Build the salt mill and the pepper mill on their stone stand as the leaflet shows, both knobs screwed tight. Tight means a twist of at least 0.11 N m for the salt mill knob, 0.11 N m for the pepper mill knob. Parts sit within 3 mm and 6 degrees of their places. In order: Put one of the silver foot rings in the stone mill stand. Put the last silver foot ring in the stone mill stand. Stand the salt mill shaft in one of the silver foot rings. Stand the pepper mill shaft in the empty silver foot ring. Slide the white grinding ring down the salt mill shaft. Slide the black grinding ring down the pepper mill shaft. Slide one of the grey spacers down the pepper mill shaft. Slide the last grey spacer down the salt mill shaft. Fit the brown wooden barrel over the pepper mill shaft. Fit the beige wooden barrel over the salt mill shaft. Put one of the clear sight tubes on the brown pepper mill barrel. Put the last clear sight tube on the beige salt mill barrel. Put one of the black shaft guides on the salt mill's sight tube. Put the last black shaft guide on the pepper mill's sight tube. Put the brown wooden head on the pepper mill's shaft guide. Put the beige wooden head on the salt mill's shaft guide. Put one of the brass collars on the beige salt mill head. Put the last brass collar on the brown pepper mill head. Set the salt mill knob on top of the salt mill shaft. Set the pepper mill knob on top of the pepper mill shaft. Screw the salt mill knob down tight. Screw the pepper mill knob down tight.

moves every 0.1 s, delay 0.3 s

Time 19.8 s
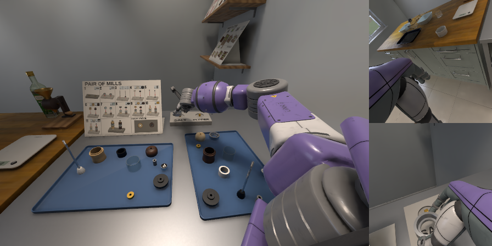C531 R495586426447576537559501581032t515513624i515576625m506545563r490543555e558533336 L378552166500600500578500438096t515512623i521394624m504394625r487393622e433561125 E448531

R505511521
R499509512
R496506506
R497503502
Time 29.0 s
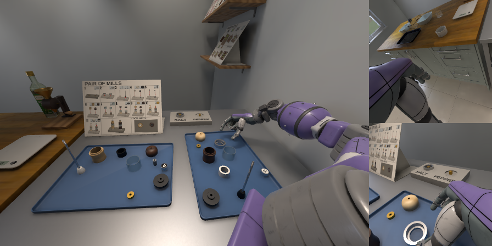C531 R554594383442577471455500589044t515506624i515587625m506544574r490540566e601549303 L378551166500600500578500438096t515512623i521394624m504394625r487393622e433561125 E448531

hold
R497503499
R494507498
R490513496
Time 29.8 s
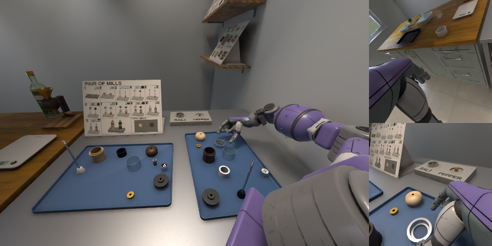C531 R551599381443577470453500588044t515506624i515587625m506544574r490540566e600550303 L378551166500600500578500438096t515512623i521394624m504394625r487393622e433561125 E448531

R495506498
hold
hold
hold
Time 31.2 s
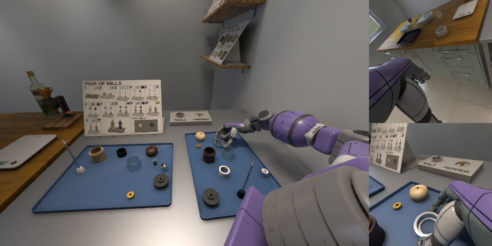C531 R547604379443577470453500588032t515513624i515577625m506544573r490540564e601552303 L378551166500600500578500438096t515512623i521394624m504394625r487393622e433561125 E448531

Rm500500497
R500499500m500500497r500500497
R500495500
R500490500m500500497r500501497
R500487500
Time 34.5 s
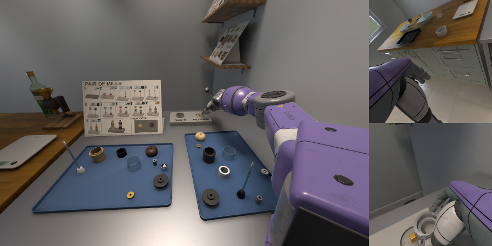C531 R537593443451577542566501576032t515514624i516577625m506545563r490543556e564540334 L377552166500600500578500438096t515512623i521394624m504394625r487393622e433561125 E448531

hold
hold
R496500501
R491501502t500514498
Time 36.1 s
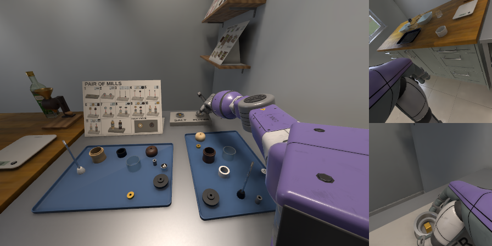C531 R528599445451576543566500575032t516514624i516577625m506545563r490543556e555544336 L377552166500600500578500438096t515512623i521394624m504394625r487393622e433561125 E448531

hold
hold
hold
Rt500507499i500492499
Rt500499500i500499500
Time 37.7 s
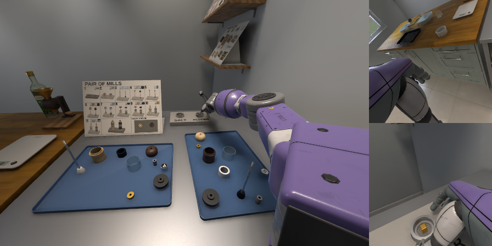C531 R532594442452576543566500575044t515506624i515587625m506544570r490540563e563541334 L377552166500600500578500438096t515512623i521394624m504394625r487393622e433561125 E448531

R472490466
R466493465500498500500
R462495464
R459498464500498500500
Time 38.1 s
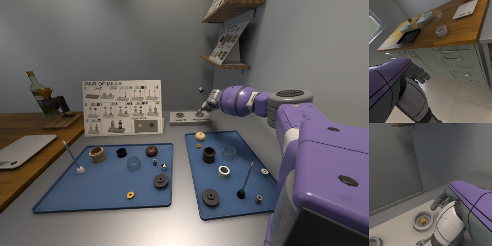C531 R526588431451576542566500575044t515506624i515587625m506544574r490540566e573538329 L377552166500600500578500438096t515512623i521394624m504394625r487393622e433561125 E448531

R459499465499497500500
R458499464499496500500
R459499465500496500500
R459498465500496500500e487498508
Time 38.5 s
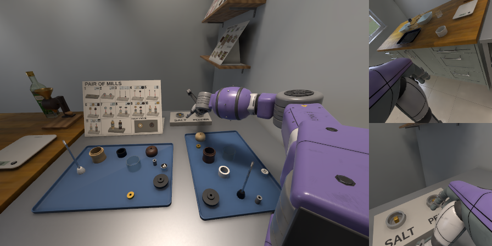C531 R509586415450576541563500577044t515506624i515587625m506544574r490540566e575538329 L377552166500600500578500438096t515512623i521394624m504394625r487393622e433561125 E448531

R460499465500496499500e484496508
R460497465500497500500
R460499465499497500500
R460498465499496499500
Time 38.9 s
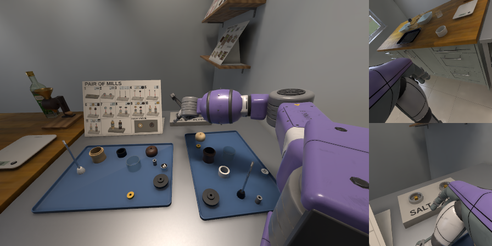C531 R494585402448576539560499580044t515506624i515587625m506544574r490540566e571538330 L378552166500600500578500438096t515512623i521394624m504394625r487393622e433561125 E448531

R460498465500496499500
R461498466500497500500e470498509
R461498466500497500500e467498508
R459497465500497500500e463500507
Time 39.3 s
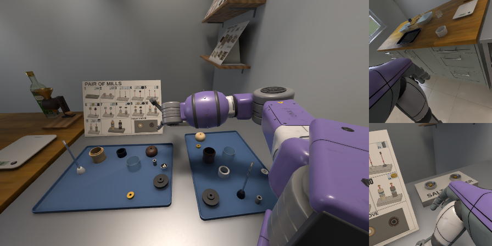C531 R476584386447576537556499583044t515506624i515587625m506544574r490540566e562538334 L377552166500600500578500438096t515512623i521394624m504394625r487393622e433561125 E448531

R460498466500497500500e461501505
R460498465500496500500e461498504
R461498465500496500500
R460497465500497499500
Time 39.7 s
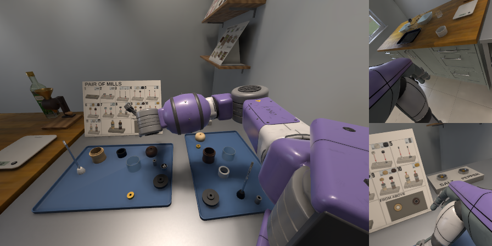C531 R459584371445576535552498585044t515506624i515587625m506544574r490540566e548538338 L377552166500600500578500438096t515512623i521394624m504394625r487393622e433561125 E448531

R460497465500497500500e456500496
R460499465500497500500e455499493
R460498465501497500500e454500490
R460499467e455502487
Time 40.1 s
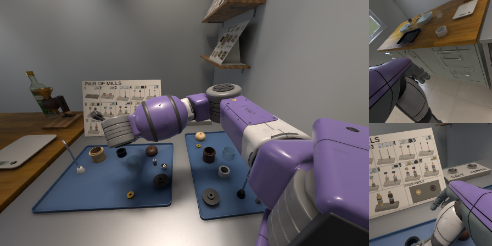C531 R440582354444576532547498588044t515506624i515587625m506544574r490540566e525537338 L378552166500600500578500438096t515512623i521394624m504394625r487393622e433561125 E448531

R460501469500498500500e456503484
R462505473e459505482
R467509481e467506483
R472511489
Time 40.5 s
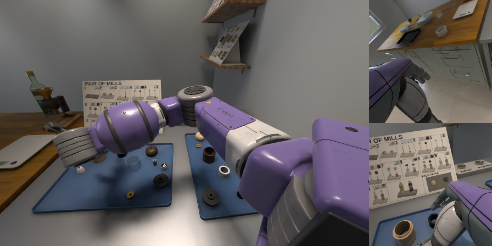C531 R425582341443576531545497589044t515506624i515587625m506544574r490540566e510537334 L378552166500600500578500438096t515512623i521394624m504394625r487393622e433561125 E448531

R479513495
R487510499
R493507501
R497503501
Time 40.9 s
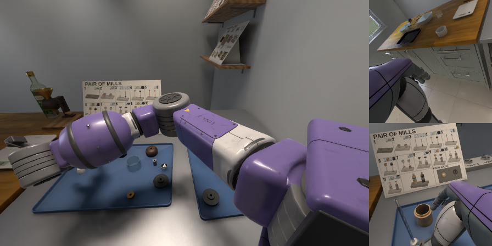C531 R411586334443577530544497590044t515506624i515587625m506544574r490540566e495540327 L377552166500600500578500438096t515512623i521394624m504394625r487393622e433561125 E448531

hold
hold
hold
R500500500t500506500i500494500
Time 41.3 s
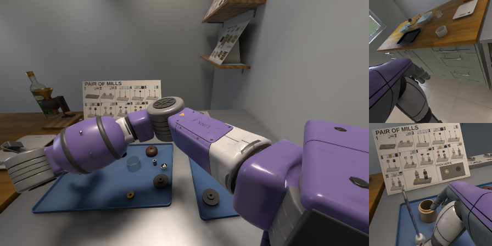C531 R408588334443576530544497590044t515506624i515587625m506544574r490540566e492542325 L377552166500600500578500438096t515512623i521394624m504394625r487393622e433561125 E448531

R499502501t500511500i500489500
R498503501t500512500i500488500
R497505501t500510500i500488500
R496506502t500509500i500488500
R496508503t500508500i500493500
R495508503501499500500t500509500i500494500
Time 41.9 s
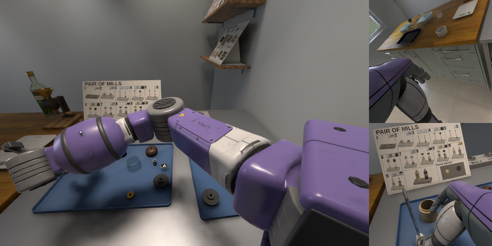C531 R408589334443576530544497590028t516516624i515576625m506544574r490540566e492543324 L377552166500600500578500438096t515512623i521394624m504394625r487393622e433561125 E448531

R494509503t500501499i500496499
R494508503t500505499i501490498m500500498r500500498
R495508503t500502500i500499500m500500501r500500501
R495507503t500503500i500498500m500500501r501500500
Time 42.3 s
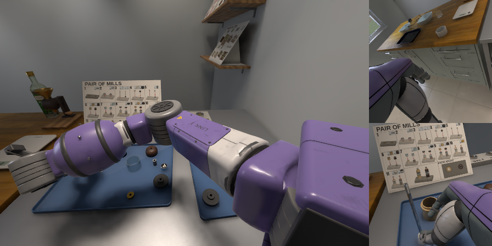C531 R406593336443576530543496590014t515526624i515566626m506544574r490540566e490545323 L377552166500600500578500438096t515512623i521394624m504394625r487393622e433561125 E448531

R496506502t499499501i499504501r500500501
R497505501t500501500i500499500
R497504502i499502500
R497503502t500501500
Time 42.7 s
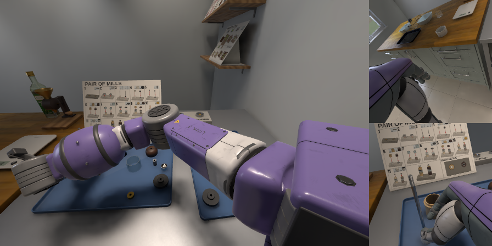C531 R403596337443576530543496590009t516529624i516562625m506544574r490540566e489547322 L377552166500600500578500438096t515512623i521394624m504394625r487393622e433561125 E448531

R498502501
R499502501e498497499
hold
R499500500
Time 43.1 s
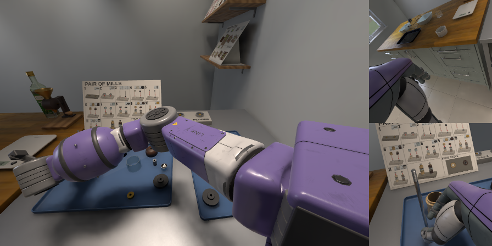C531 R402598338443576530543496590010t515529624i515564625m506544575r490540566e488548321 L377552166500600500578500438096t515512623i521394624m504394625r487393622e433561125 E448531

hold
hold
hold
Rt500505500i501496500
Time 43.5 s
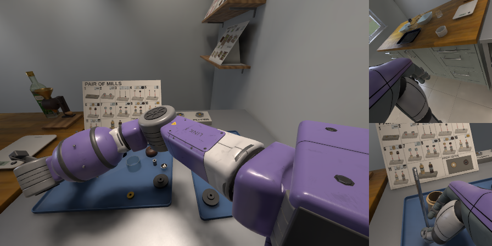C531 R402598338443576530543496590010t515529624i515564625m506544575r490540566e488547321 L377552166500600500578500438096t515512623i521394624m504394625r487393622e433561125 E448531

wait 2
Rt500504500i500496500
Rt500504500
Rt500504500i500496500
Rt499505500i500496500
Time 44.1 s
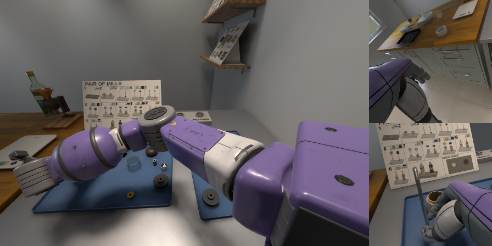C531 R402598338443576530543496590004t515533624i516561625m506544575r490540566e488547321 L377552166500600500578500438096t515512623i521394624m504394625r487393622e433561125 E448531

Rt499505500i500496500
Rt499500500
Rt501504498i501496498m500500499r500500499
Rm500500497r500500497
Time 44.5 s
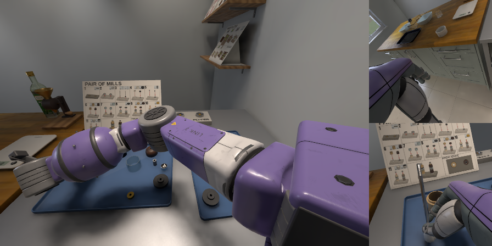C531 R402598338443576530543496590000t515537625i516556626m506544575r490540566e488547321 L377552166500600500578500438096t515512623i521394624m504394625r487393622e433561125 E448531

Rt501508498i501496499
Rm500500497r500500497
Rt500506499i500495499m500500497r500501498
Rm500500497r500501498
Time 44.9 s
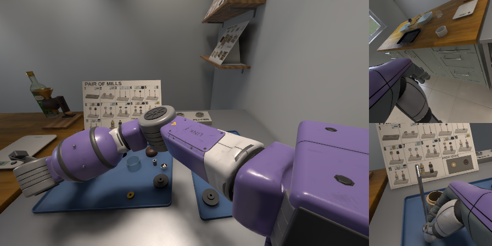C531 R402598338443576530543496590000t515538624i516556625m506544573r490540564e488547321 L377552166500600500578500438096t515512623i521394624m504394625r487393622e433561125 E448531

hold
R500497500
R500492500
R501484501
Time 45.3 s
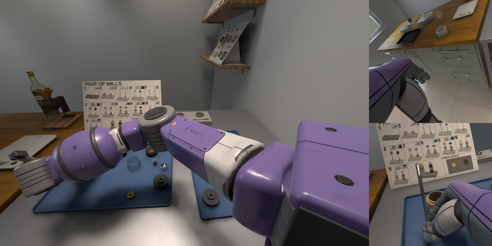C531 R402598338442576530543496590000t515539625i516556626m506544570r490541562e488547321 L377552166500600500578500438096t515512623i521394624m504394625r487393622e433561125 E448531

R502476502
R508471508
R517468517e520481516
R526471526e528480520
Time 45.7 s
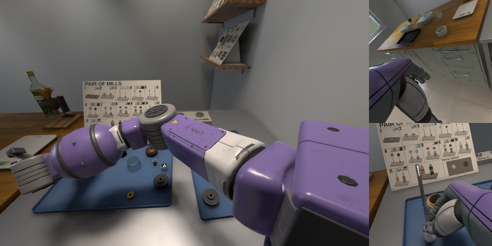C531 R402593338442576530543497590000t515539625i516556626m506544569r490541561e489544322 L377552166500600500578500438096t515512623i521394624m504394625r487393622e433561125 E448531

R532475532e537484522
R536478536e541488521
R537482537e543490518
R538485538e543492515
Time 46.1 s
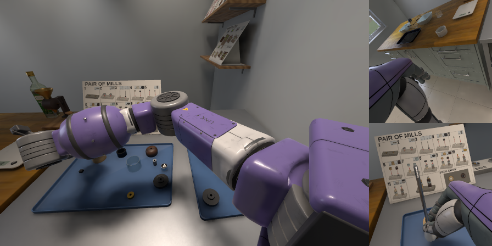C531 R409582344442576530543496590000t515539625i516556626m506544569r490541561e496538327 L377552166500600500578500438096t515512623i521394624m504394625r487393622e433561125 E448531

R538490537e543495512
R539492538e546498510
R539493538500499500500e544498507
R539495539e541500504
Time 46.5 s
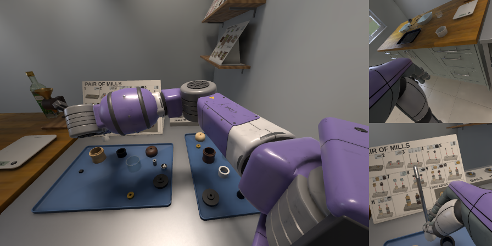C531 R424574360442576530543497590000t515539625i516556626m506544569r490541561e514533335 L377552166500600500578500438096t515512623i521394624m504394625r487393622e433561125 E448531

R539495539e540499501
R539498538
R539499539
R539500539
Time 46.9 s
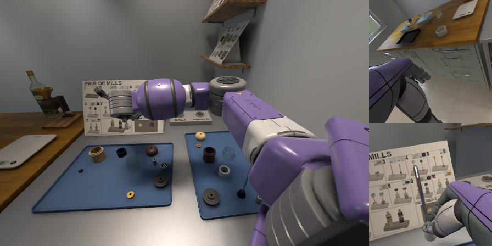C531 R443570379442576530542497591000t515539625i516556626m506544569r490541561e537532339 L378551166500600500578500438096t515512623i521394624m504394625r487393622e433561125 E448531

R539500538500500500500
R540502538e526500495
R540502539t502505498e522499495
R539502538e517501496
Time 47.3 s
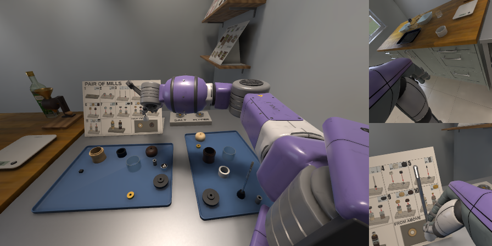C531 R460570396442576529542497591000t515539625i516556626m506544569r490541561e551534337 L378552166500600500578500438096t515512623i521394624m504394625r487393622e433561125 E448531

R538504538e514502496
R538506538e510502497
R540508539
R539511538
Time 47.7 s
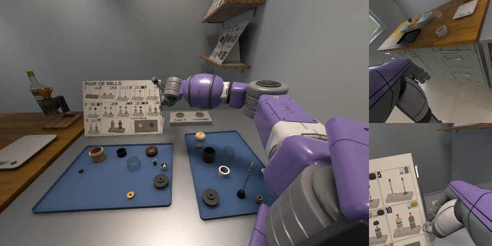C531 R475571411442576529542497591000t516539624i516556626m506544569r490541561e558534336 L378552166500600500578500438096t515512623i521394624m504394625r487393622e433561125 E448531

R538513537
R534515534500500500500
R529516532
R521516527
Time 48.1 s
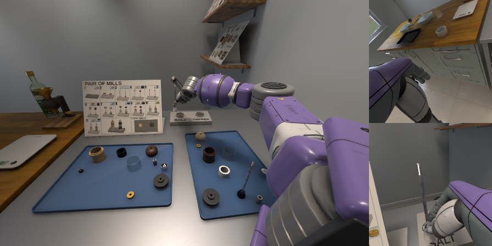C531 R494575429442576529542497591000t516539624i516556626m506544569r490541561e560536335 L378551166500600500578500438096t515512623i521394624m504394625r487393622e433561125 E448531

R513517522
R504515515
R498511507
R496506502
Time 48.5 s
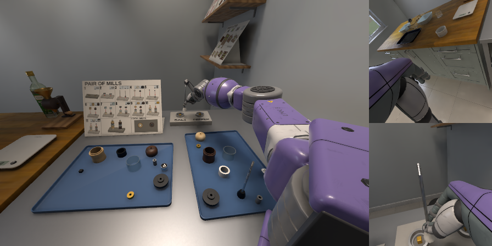C531 R506582442442576529541497591000t516539624i516556626m506544569r490541561e552539337 L378551166500600500578500438096t515512623i521394624m504394625r487393622e433561125 E448531

hold
hold
hold
R496500500501499499500
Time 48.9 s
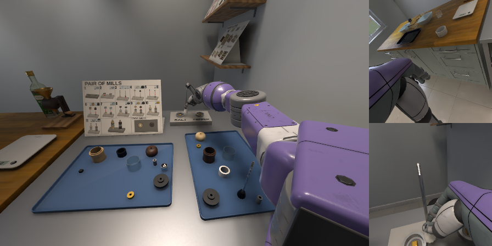C531 R505586445442576529541497591000t516539624i516556626m506544569r490541561e547541338 L378551166500600500578500438096t515512623i521394624m504394625r487393622e433561125 E448531

R492500499502498499500
R488501499504496499500t500505499i501494498
R488501499505495498500
R487502498505495498500
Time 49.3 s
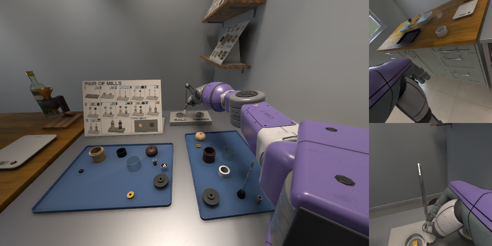C531 R505586445443577529541496591000t516539624i516556626m506544569r490541561e547541338 L378551166500600500578500438096t515512623i521394624m504394625r487393622e433561125 E448531

R489501498504495499500
R491502499503497500500
R492502499
R494503499
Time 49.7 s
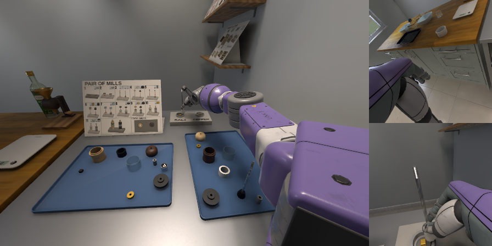C531 R499586444443576530534489593000t515538625i516555625m506544569r490541561e546542338 L378551166500600500578500438096t515512623i521394624m504394625r487393622e433561125 E448531

R497503500
hold
R500501500
hold
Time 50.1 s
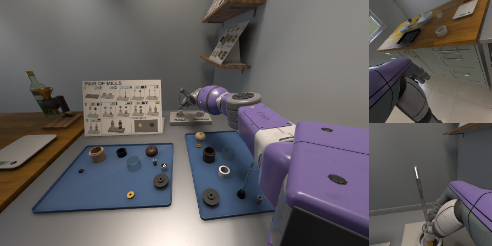C531 R496587444442575531533487594000t515538625i516555625m506544569r490541561e545543338 L378551166500600500578500438096t515512623i521394624m504394625r487393622e433561125 E448531

hold
hold
hold
hold
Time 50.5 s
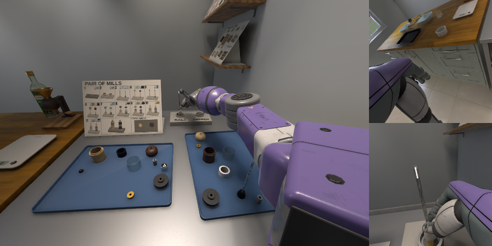C531 R496588444442575531533487594000t515538625i516555625m506544569r490541561e545543338 L378551166500600500578500438096t515512623i521394624m504394625r487393622e433561125 E448531

R501500500499499500500
hold
hold
hold
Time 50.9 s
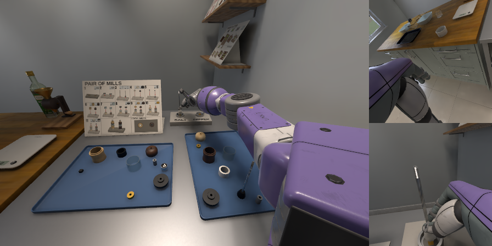C531 R496588444442575531532487594000t515538625i516555625m506544569r490541561e545543338 L378551166500600500578500438096t515512623i521394624m504394625r487393622e433561125 E448531

R500500500499500501500
hold
hold
hold
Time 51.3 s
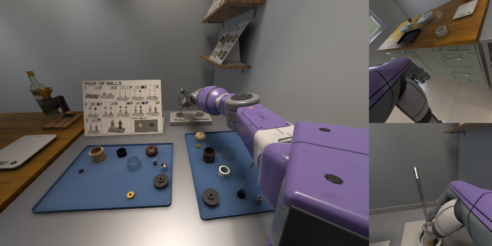C531 R496588444442576530532488594000t515538625i516555625m506544569r490541561e545543338 L378551166500600500578500438096t515512623i521394624m504394625r487393622e433561125 E448531

hold
hold
R501500500499500501500
hold
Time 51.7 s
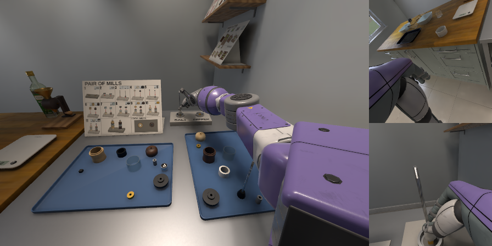C531 R496588444441575529532489594000t515538625i516555625m506544569r490541561e544544338 L378551166500600500578500438096t515512623i521394624m504394625r487393622e433561125 E448531

hold
R500501500499499500500
hold
R500501500
